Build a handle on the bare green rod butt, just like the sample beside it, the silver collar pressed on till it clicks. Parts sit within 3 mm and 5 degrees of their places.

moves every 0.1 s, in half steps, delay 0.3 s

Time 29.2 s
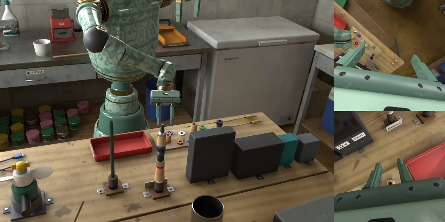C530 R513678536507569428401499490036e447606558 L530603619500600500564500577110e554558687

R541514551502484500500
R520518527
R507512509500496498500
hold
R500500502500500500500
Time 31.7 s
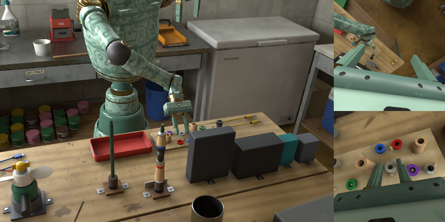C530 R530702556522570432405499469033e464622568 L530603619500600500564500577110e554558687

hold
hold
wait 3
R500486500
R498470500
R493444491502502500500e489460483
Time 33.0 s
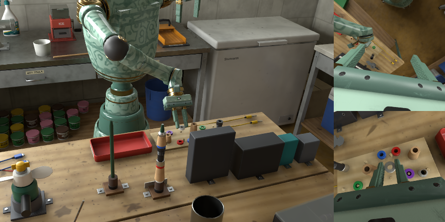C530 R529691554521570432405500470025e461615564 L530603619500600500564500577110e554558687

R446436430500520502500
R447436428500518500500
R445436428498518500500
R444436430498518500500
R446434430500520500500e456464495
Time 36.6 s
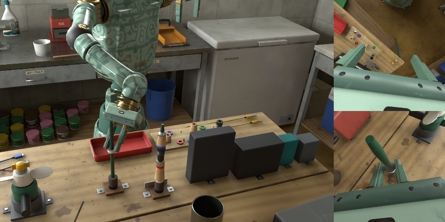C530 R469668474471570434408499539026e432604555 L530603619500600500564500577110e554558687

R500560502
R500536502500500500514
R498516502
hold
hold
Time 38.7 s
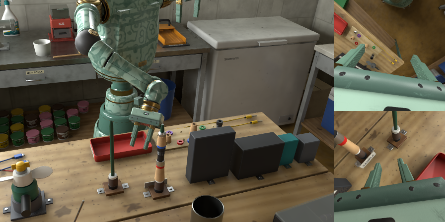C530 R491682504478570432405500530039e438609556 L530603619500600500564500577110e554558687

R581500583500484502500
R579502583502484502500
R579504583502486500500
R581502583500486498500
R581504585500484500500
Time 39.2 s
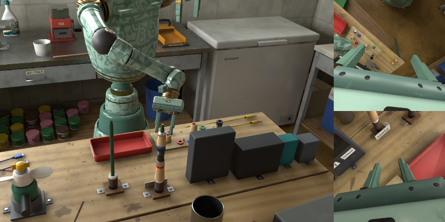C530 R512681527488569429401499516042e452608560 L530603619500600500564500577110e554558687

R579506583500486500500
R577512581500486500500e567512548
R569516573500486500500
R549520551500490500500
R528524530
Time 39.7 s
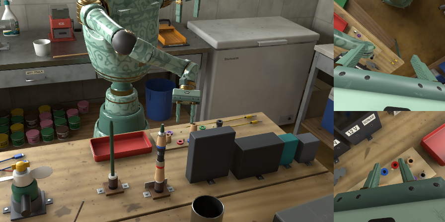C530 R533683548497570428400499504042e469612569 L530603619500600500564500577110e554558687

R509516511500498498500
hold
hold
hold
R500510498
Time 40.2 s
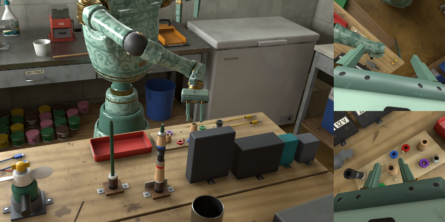C530 R542687558501570428400499498042e479616578 L530603619500600500564500577110e554558687

R498526498
R498548500
R500560502
R500552502
R498532500
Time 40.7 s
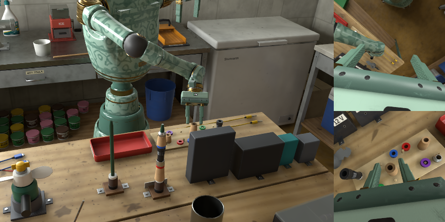C530 R542691558501570428400500498042e479618578 L530603619500600500564500577110e554558687

R498514502
R500504502
hold
R500500500500500500460
R498500500500500500460
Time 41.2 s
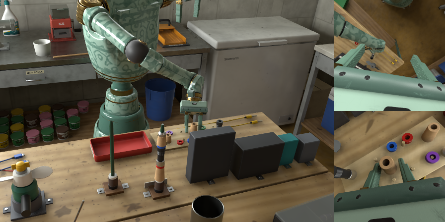C530 R542701558502570428400500498042e480625581 L530603619500600500564500577110e554558687

R498498500500500500469
hold
hold
R500500502
hold
hold
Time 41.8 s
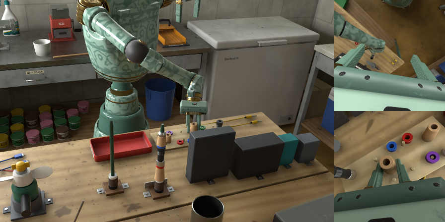C530 R542701558502570428400500498030e480625581 L530603619500600500564500577110e554558687

hold
R500484500
R498466500
R491438489500502500500e488454471
R479420477500504500500
R461420455500508500500
R444430438500510500500
R437434428500512500500
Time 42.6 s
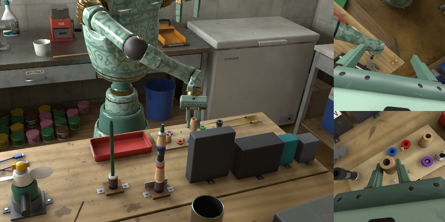C530 R540692556501570428400500498030e479620579 L530603619500600500564500577110e554558687

R435434426500512502500
R435436428500512502500
R435436428500512500500e436456466
R436438430500512500500
R436438430500512502500
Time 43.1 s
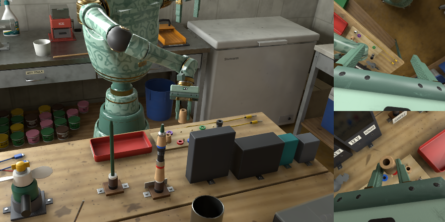C530 R526674540495570429400500507030e465607566 L530603619500600500564500577110e554558687

R437436428500510500500
R435436428498510500500
R436438430498512500500
R437438428500512500500
R436440430500512500500
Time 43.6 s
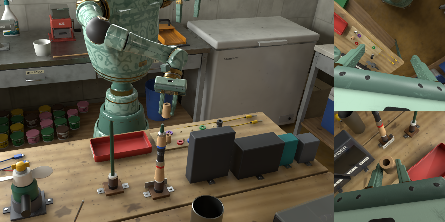C530 R510658521488570430401500517030e448598558 L530603619500600500564500577110e554558687

R433440425500512502500
R433446425498510502500e464482498
R433452423498510500500
R429458421498512500500
R429466421500512500500
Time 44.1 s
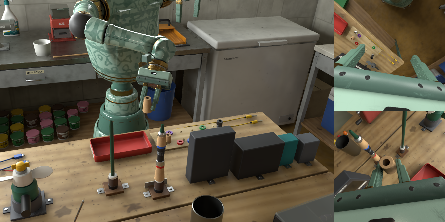C530 R493643502480570432404499527030e434593556 L530603619500600500564500577110e554558687

R429474421500512500500
R433484425498510500500
R449494445498506500500
R468500464498504500500
R485500483
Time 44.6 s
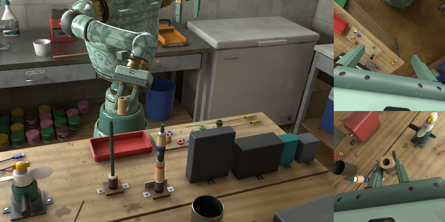C530 R475634481473570434407499537030e428592556 L530603619500600500564500577110e554558687

hold
hold
hold
hold
hold
R502498502
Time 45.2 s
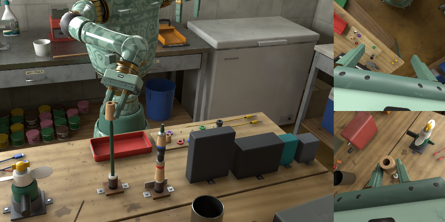C530 R469634474471570434408499539030e427593555 L530603619500600500564500577110e554558687

hold
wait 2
R500512502
R500526502
R500542500
R500554500e502514500
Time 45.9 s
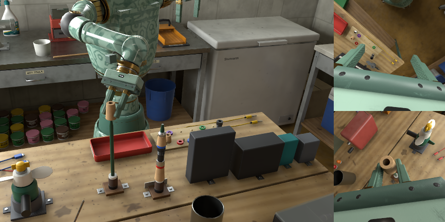C530 R469634474471570434408499539030e427593555 L530603619500600500564500577110e554558687

R500576502e506524498
R500592502e510532499
R500604500
R500606500
R500606502
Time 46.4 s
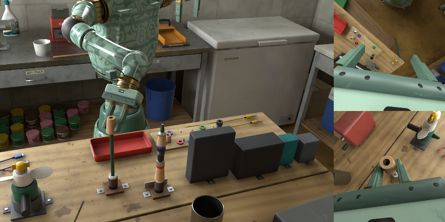C530 R469649474471570434408499539030e428597555 L529603619500600500564500577110e554558687

R500604502
R500596502
R500584502
R500558502
R500536502500500500515
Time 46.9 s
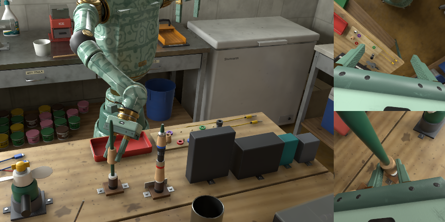C530 R469677474471570435408499539030e434610556 L530603619500600500564500577110e554558687

R500514502
hold
R498498500
hold
hold
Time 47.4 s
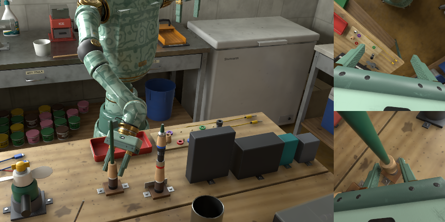C530 R469688474472570435408499539045e440618558 L530603619500600500564500577110e554558687

hold
hold
hold
R498498500
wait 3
R503490510
R509478521e484474493
R518460539e475458488
R524448556
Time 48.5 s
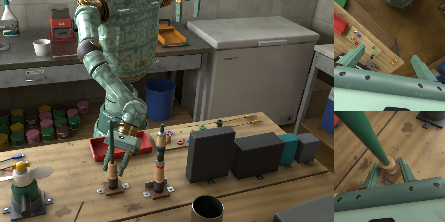C530 R469688474471570435408499539045e440618558 L530603619500600500564500577110e554558687

R536444568
R547448575
R561464578
R571482577500500500497
R575494577
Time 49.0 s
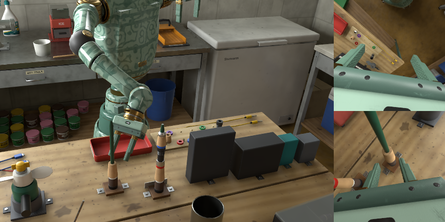C530 R474678485472570434408499539045e433609555 L530603619500600500564500577110e554558687

R575498577e559494510
R575502577
R575504575
R573512575
R571518573502500500497
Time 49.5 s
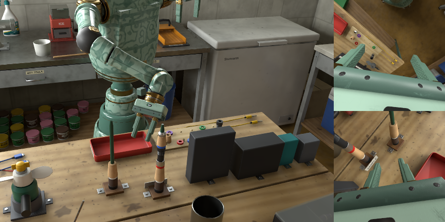C530 R491673505472570434408500539042e441606556 L530603619500600500564500577110e554558687

R571528573
R569536573
R564546566
R560556562500498500500
R551564551
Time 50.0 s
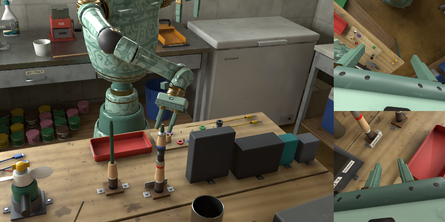C530 R511677524472570434408500539039e460609563 L530603619500600500564500577110e554558687

R541568545500498500497
R524554528500500500497
R511536513
R504518504
hold
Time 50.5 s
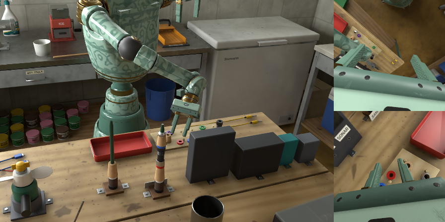C530 R525692539472570434408499538036e476621575 L530603619500600500564500577110e554558687

R500500500
hold
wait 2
R498506500
R500514500
R500518500
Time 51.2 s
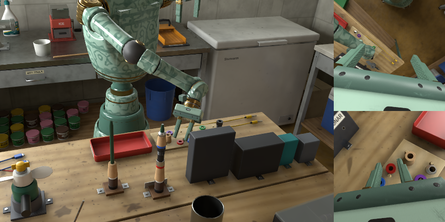C530 R527697541472570434408499538036e478625579 L530603619500600500564500577110e554558687

R500514500
R500508500
hold
hold
R498500502500500500464
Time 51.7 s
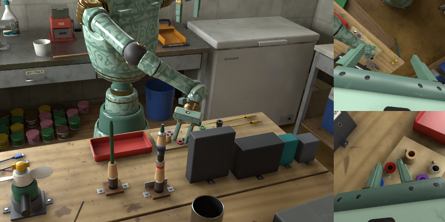C530 R527701541472570434408499538036e479627581 L530603619500600500564500577110e554558687

hold
hold
R500498500
Re502492500
hold
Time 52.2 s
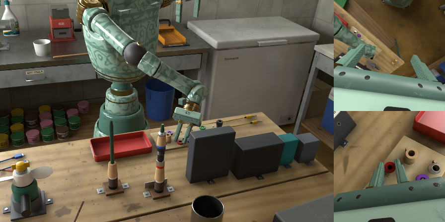C530 R527701541472570434408499538026e479627581 L530603619500600500564500577110e554558687

hold
hold
R500484500
R498468500
R492440493
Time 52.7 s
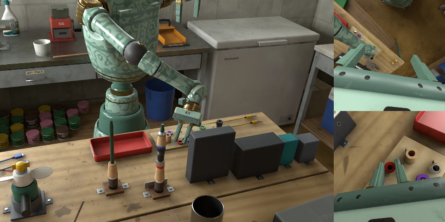C530 R527701541472570434408499538026e479626581 L530603619500600500564500577110e554558687

R483422483
R468416464
R453422449
R446426440e441444452
R444426438
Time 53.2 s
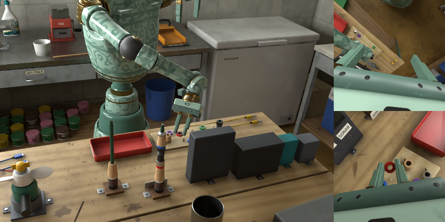C530 R526691539473570434407500538026e476619575 L530603619500600500564500577110e554558687

R444428438
R444430440
R444428438
R446428440
R446428438
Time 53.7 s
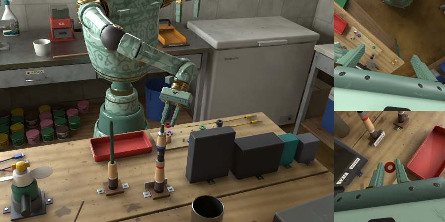C530 R511669522472570434408499538026e460606563 L530603619500600500564500577110e554558687

R446430438
R444434438
R442436436
R440438432e452478495
R438444430e458478497
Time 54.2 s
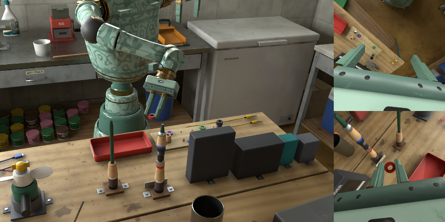C530 R497651506472570434408499539026e444597557 L530603619500600500564500577110e554558687

R436452430498502500500e464488498
R433458427
R433472427
R438484432
R453492447
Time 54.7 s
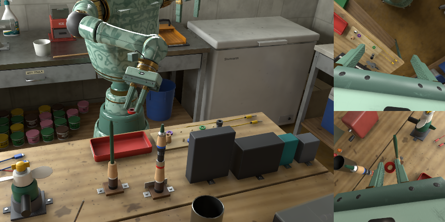C530 R481637488471570435408499540026e432592556 L530603619500600500564500577110e554558687

R470498466
R487500485
hold
hold
hold
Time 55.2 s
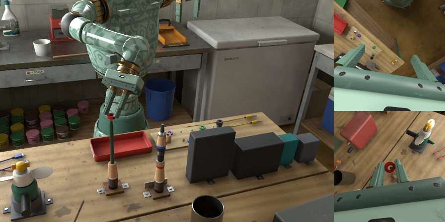C530 R469634474470570435408499540026e428594555 L530603619500600500564500577110e554558687

R500510502
R500524502
R500542502
R500554502
R500574500
R500590500e512530499
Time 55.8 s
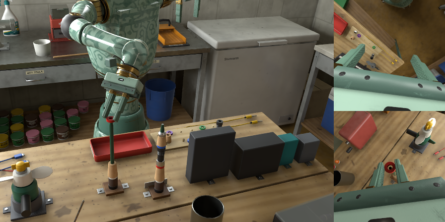C530 R469637474471569434408499540026e428595555 L530603619500600500564500577110e554558687

R500600502
R500602502
R500596502
R500582500
R498556502
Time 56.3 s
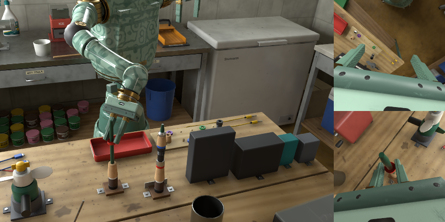C530 R469660474471570434408499540026e430602555 L530603619500600500564500577110e554558687

R498534502500500498513
R498514502
hold
hold
R500498500
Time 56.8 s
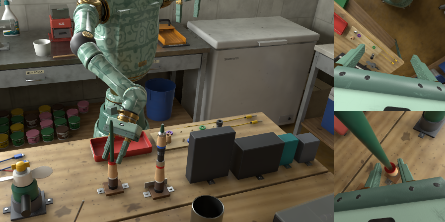C530 R469676474471570435408499540039e434611556 L530603619500600500564500577110e554558687

hold
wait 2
R505494514
R512486529
R523476552500498500500e480474495
R536470570
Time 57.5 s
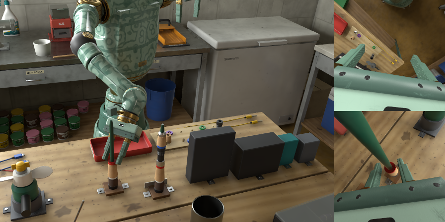C530 R469676474471570435408499539039e434612556 L530603619500600500564500577110e554558687

R555472580500492500500
R571480577500486502500
R583488574500480502500
R590494570502476500500
R592498568502474500500e538492504
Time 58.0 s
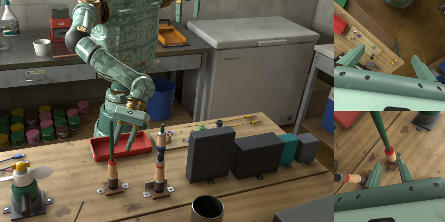C530 R477671488474570433407500537039e430606555 L530603619500600500564500577110e554558687

R592500568500474500500
R590502568500474500500
R590504568500474500500
R590506568500474500500
R590508566500474500500
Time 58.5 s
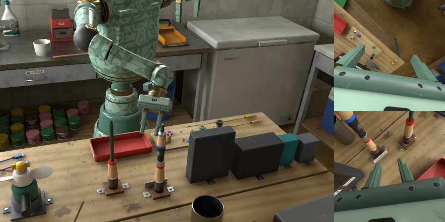C530 R499669506488570429401499516039e439605556 L530603619500600500564500577110e554558687

R592508568502474500500e557504520
R592510568502474498500e559504522
R590510568500474498500e555508524
R590512570500472500500e558514528
R592510568500474500500e556514532
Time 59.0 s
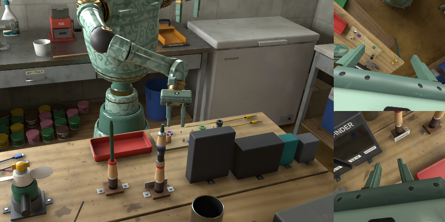C530 R523671524504570429400499493039e453607560 L530603619500600500564500577110e554558687

R592514568500474500500e562514538
R590514568500474498500
R588514568500474498500
R584518564500474498500
R578522559500476500500
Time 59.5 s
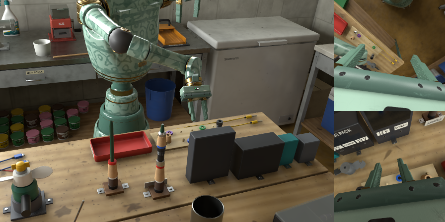C530 R544674540519570431404499473039e468610568 L530603619500600500564500577110e554558687

R553526542500484500500
R529524522500492498500
R508516507
hold
hold
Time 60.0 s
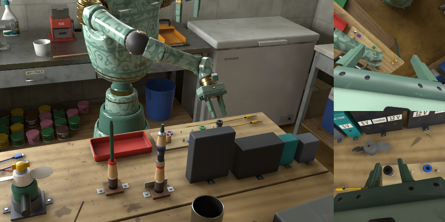C530 R567680557533570437412498452039e481615579 L530603619500600500564500577110e554558687

hold
R500508500
R500522498
R500544500
R500560500
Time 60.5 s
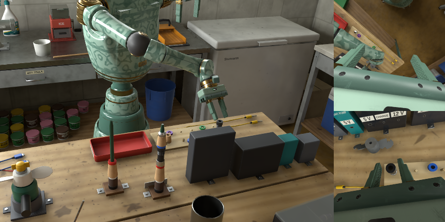C530 R568682558535570438413499451039e482617580 L530603619500600500564500577110e554558687

R498566502
R498562502
R500544500
R500528500
hold
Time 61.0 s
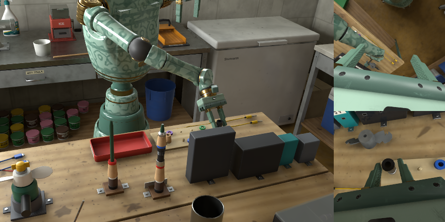C530 R568694558535570438413499451039e484624585 L530603619500600500564500577110e554558687

R498502502
hold
R500498500500500500461
R500498500
hold
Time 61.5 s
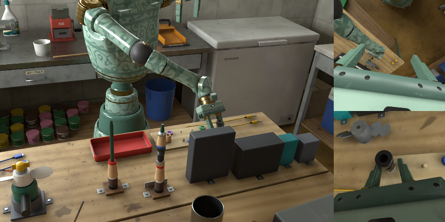C530 R568701558535570438413499450039e484629588 L530603619500600500564500577110e554558687

hold
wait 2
R500486500e500484494
R498470500
R490444493
R479428485500504500500
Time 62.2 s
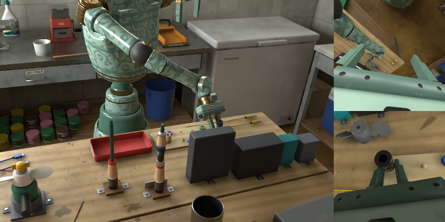C530 R568701558535570438413499450025e484629588 L530603619500600500564500577110e554558687

R458426465500512500500
R439438450500518500500
R428444439500520502500
R424446437500520502500e447458450
R422444437500522500500e447458454
